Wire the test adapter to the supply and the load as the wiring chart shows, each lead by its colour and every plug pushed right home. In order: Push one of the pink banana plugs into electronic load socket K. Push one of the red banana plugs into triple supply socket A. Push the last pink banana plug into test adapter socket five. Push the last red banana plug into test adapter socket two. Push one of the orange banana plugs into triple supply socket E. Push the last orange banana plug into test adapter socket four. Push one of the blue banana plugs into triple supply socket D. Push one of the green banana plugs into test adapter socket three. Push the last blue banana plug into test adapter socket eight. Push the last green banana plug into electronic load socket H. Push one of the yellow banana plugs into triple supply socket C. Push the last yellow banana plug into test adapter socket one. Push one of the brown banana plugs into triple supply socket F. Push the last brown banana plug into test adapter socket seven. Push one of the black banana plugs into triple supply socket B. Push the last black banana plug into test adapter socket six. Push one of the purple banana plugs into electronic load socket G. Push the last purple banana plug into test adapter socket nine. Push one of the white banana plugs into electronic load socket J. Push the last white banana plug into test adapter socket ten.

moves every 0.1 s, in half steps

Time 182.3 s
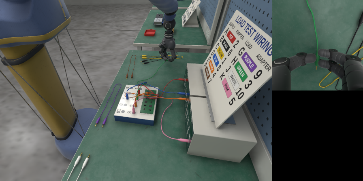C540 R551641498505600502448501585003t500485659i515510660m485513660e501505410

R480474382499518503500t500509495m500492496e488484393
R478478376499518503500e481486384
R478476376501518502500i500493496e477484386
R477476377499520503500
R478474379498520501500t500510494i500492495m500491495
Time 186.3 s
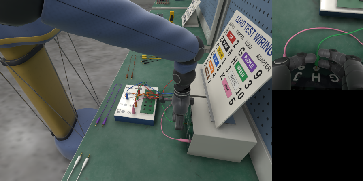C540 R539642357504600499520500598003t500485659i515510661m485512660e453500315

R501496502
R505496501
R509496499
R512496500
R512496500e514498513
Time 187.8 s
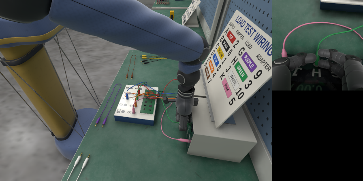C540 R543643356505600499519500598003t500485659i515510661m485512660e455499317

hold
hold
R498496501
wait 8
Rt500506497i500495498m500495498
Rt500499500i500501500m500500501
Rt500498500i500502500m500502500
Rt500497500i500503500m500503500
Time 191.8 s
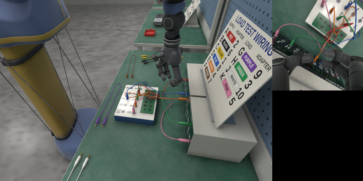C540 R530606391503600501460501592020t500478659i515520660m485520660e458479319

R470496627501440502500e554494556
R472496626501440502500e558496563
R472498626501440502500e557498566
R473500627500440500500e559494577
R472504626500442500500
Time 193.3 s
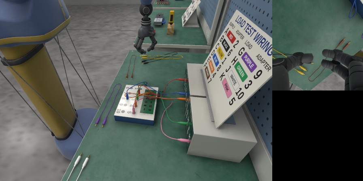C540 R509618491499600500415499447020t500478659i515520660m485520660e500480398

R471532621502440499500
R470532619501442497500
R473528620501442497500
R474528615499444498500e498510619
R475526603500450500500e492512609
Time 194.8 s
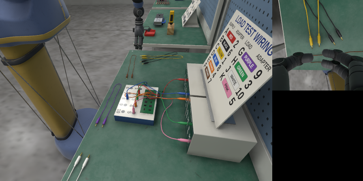C540 R500631536499600499477499403020t500478659i515520660m485520660e500485446

R529546522487480505500
R541562531483474507500e479580584
R538570529485478506500e478612566
R521570516490486503500e480596549
R507554505
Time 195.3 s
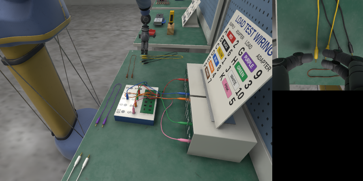C540 R509648541493599487495486401020t500478659i515520660m485520660e495504462

R500534500499498498500
R499518498
hold
hold
hold
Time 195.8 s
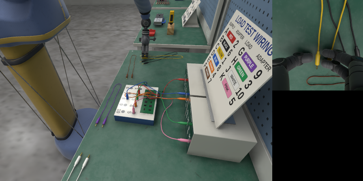C540 R509653541494599486496486401020t500478659i515520660m485520660e494508465

hold
hold
R499498498
hold
hold
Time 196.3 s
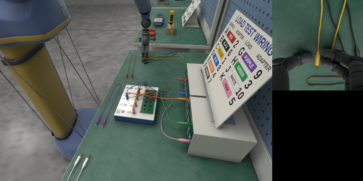C540 R510653541494599486496486401020t500478659i515520660m485520660e494508464

Rt500501500i500499500m500499500
Rt500505500i500495500m500495500
hold
R497498499t500504500i500495500m500495500
Rt500504500i500495500m500495500
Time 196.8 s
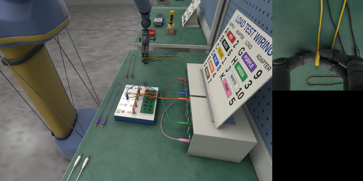C540 R509653541494599486496486401011t500483659i515516660m485516660e494508464

Ri500495500m500495500
Rt500504500i500495500m500495500
Rt500499500i500495500m500501500
Rt500500499i500500499m500499499
Rt500503497i500499498m500497498
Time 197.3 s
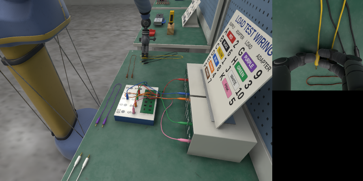C540 R509653541494599486496486401005t500484659i515510660m485513660e494508464

hold
Rm500497499
Ri500498500
Rt500504499m500496499
Rt500504498i500497499m500496498
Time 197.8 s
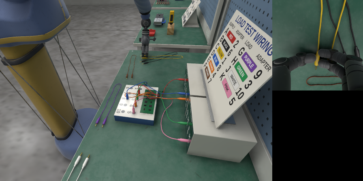C540 R509653541494599486496486401004t500485658i515511660m485512660e494508464

Rt500505498m500495498
R495482499
R490458499500502500500t500506497i500496498m500494497
R500438488502514499500
R515426475502528499500t500507496i500495498m500493497
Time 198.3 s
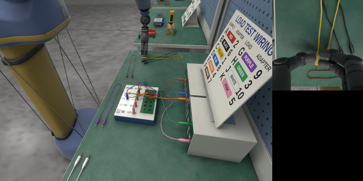C540 R509646540494599487492487401004t500485659i515510660m485512660e496503460

R542426457504546500500
R564436444506562499500t500508495m500492496
R577442434508570498500t500509495i500494497
R579444433508572498500
R578444436507572496500t500510495i500493497m500491495
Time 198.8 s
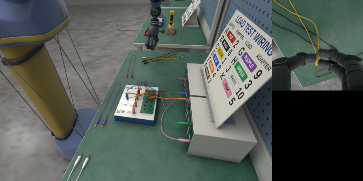C540 R526629526492600497440493420003t500485659i515510660m485512660e501498435

R578442436506572494500
R575444433505572493500t500511494i500493496m500490495
R569450427504574491500e501472423
R556458421502578492500t500511493i500492495m500489494
R545462414501578490500e495478420
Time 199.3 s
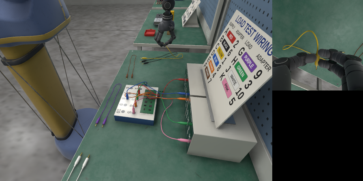C540 R546615506500600504402501479003t500486659i515510660m485512661e501493410

R527474403499578491500e493492416
R514482397498578492500e486504413
R498494394498576492500e485512416
R487500391495574491500
R479504392494572494500e485480435
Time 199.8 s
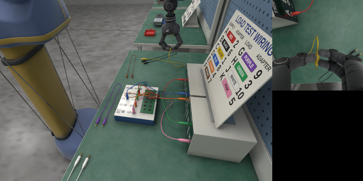C540 R549612477510599499413510549003t500486659i515510660m485512661e497493385

R477506389494574494500
R478506390493572495500
R477510389492572498500
R481506388492572498500
R479506389490572499500
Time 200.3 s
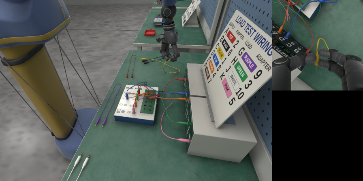C540 R544614446510599486464516592003t500486659i515510660m485512661e491492367

R480510394490570499500
R482518402491566501500t500512493i500491495m500488493
R486538420492552502500
R489564446494536501500
R494582474496520500500e527448549
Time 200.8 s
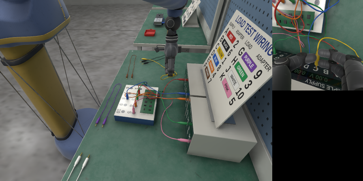C540 R539624421499597477516523596003t500486659i515510660m485512661e487500358

R498586492e532438562
R501574497
R495562499500500500500
R497534499
R497512499
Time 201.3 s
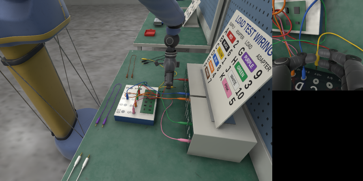C540 R539642420498597476519524595003t500486659i515510660m485512661e491497367

hold
hold
hold
hold
hold
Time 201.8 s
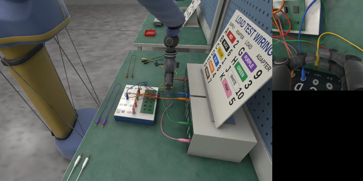C540 R539642420498597476519524595003t500486659i515510660m485512661e491497367

R499496503
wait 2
R501498502
R522496499
R545494494499498503500
R551496491500498504500
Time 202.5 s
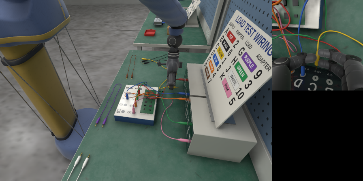C540 R544642420498597476518524595003t500486659i515510660m485512661e492497369

R544498493
R529498494
R517498497
R508498498
hold
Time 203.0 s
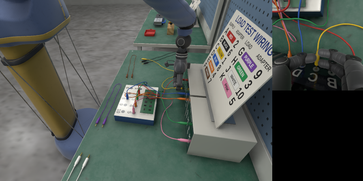C540 R552643418496597476518524595003t500486659i515510660m485512661e493499373

hold
hold
R499496503
R505496501498498497500
R510496501
R510496501
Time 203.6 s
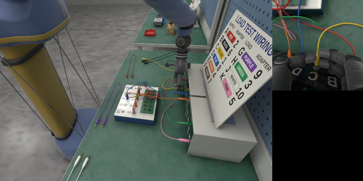C540 R553643417498597475517525595003t500486659i515510660m485512661e493499373

R512496500
R512496500
R514496501
R516496500501500497500
R516496500
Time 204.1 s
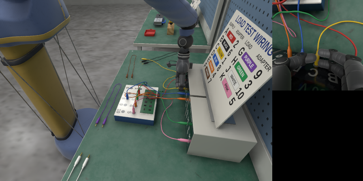C540 R556643417498597476517524595003t500486659i515510660m485512661e494499374

R516496500
R518494499t500512492i500491494m500489494
R499496503
hold
hold
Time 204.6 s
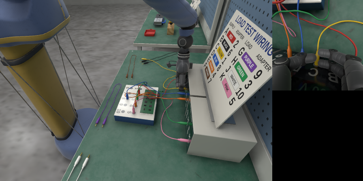C540 R556643417499597476518524595003t500486659i515510660m485512661e493499374

hold
hold
hold
R497496502
hold
hold
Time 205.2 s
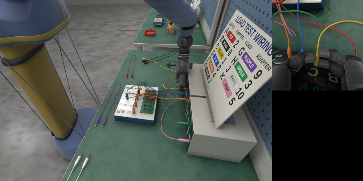C540 R556643417499597476518524595003t500486659i515510660m485512661e493499373

hold
Rt500509494i500493496m500492495
Rt500503498i500498499m500497499
Rt500499500i500501500m500501500
Rt500498500i500502500m500502500
Rt500496500i500504500m500504500
R498498501t500495500i500505500m500505500
Rt500495500i500507500m500505500
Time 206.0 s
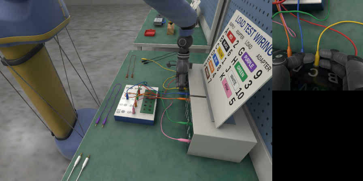C540 R555643417499597476517524595012t500481659i515514660m485516661e493499373

Rt500498500
Rm500502499
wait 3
Rt500501499
hold
R499484503t500499500i500502500m500502500
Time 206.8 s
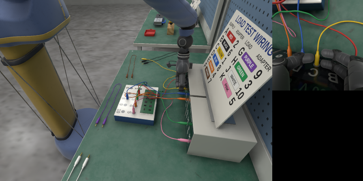C540 R555642417499597476517524595016t500480658i515519660m485519660e493499373

R499460503t500498500
R495430503
R482406506
R470390513501498502500
R460384523501488502500e490426478
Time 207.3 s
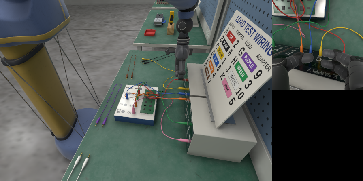C540 R552621419500597476516523596020t500478659i515520660m485521660e491488367

R456396544501468502500e492424491
R454420571504444502500
R452452588505430504500
R451478598505426504500
R450498601505426504500e512488532
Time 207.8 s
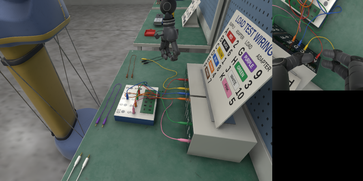C540 R540606440510598483460520590020t500478659i515520660m485521660e490473367

R449510604505424504500
R449516604505424504500
R448522602504424507500
R451524598504426507500e516512544
R452526600504426507500e517510548
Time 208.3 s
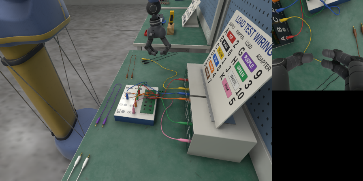C540 R527612467513599495410514542020t500478659i515520660m485521660e495473379

R452526600501424506500
R452526600501424506500
R453526602501426506500
R454526599500426507500e516508579
R452528600499424505500
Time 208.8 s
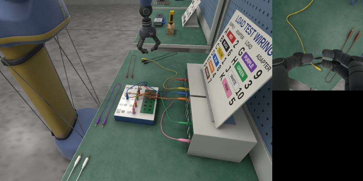C540 R514620494507600502404508472020t500478659i515520660m485521660e500475399

R454526599499426505500
R452526600497424506500
R453526602498424504500e503506616
R454526599497428502500
R455524593497432502500
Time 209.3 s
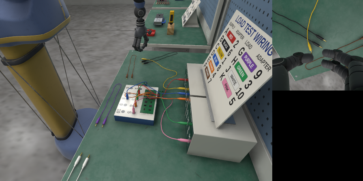C540 R502628521501600501445502417020t500478659i515520660m485521660e501476430

R464518577497444502500
R474512555498460501500
R483506531500476500500
R491502512500490500500
hold
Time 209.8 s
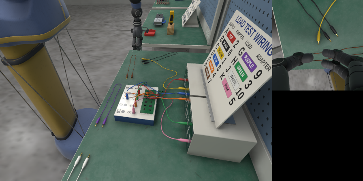C540 R497630532500600500469500405020t500478659i515520660m485521660e499477446

hold
hold
R498498501
hold
R497498499
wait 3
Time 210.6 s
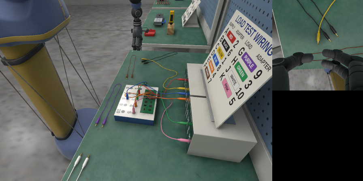C540 R497630531500600500469500405020t500478659i515520660m485521660e499477445

R499522505t500497500i500503500m500503500
R497550511499498498500
R495574515
R494584517500498500500
R495572512e499580505
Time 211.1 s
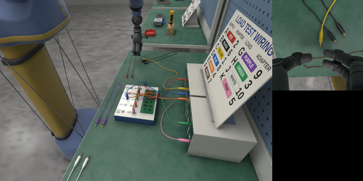C540 R496645534500600499470499405026t500475659i515523660m485523660e499489451

R499548503e502574483
R507528496e502556476
R517510493501500497500e501538478
R524504493e502534476
R528500493e502522483
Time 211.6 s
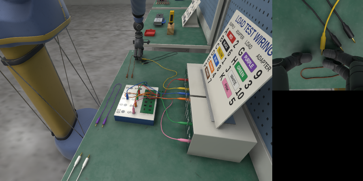C540 R500653533500600500471500404026t500475659i515523660m485523660e499503446

R532500491
R532498491
R529500490
R531500489
R522500487
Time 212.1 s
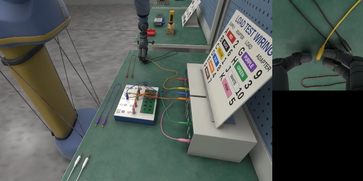C540 R508653530500600499470499405026t500475659i515524660m485523660e500503443

R515502486
R507502491
Ri500501501
hold
hold
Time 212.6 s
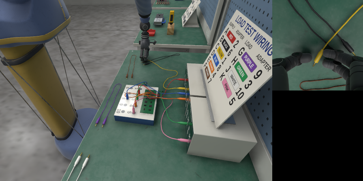C540 R511653528501600499470499404026t500475659i515523659m485523660e500502442

hold
Ri500502502
hold
hold
hold
